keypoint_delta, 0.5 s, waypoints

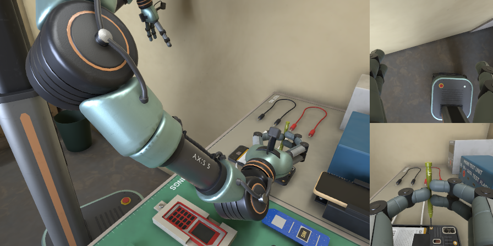R 236 319 476, 60 0 80, 80 -3 -60, 0, tips 0 -10 130, 12 6 131, -12 6 131. L -106 237 1104, 31 93 21, 55 0 -84, 126, tips 0 75 145, 12 -74 147, -12 -74 147. Base. Camera 398, 0 51 86, 100 0 0

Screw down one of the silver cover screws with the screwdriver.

R476503521552500455544500447t500517490i500482485m500482483 L500500500501501500501500500 B500500500
